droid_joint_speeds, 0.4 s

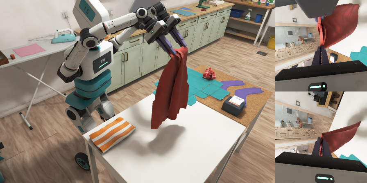R joints 147 -5 -125 46 -64 73 138, 641 -37 678, 79 -9 -61, -61 4 -79, 9. L joints 138 15 -103 54 105 -70 -57, 660 87 683, 77 -19 -61, -62 4 -78, 4. Torso joints 322. Base. Camera 911 -943 1099, -37 72 -59, 88 48 3

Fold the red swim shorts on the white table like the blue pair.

[0.00, 0.00, 0.00, 0.01, 0.00, 0.00, 0.00, 0.96, 0.00, 0.00, 0.00, 0.00, 0.00, 0.00, 0.00, 1.00, 0.000, 0.000, 0.000, 0.111]
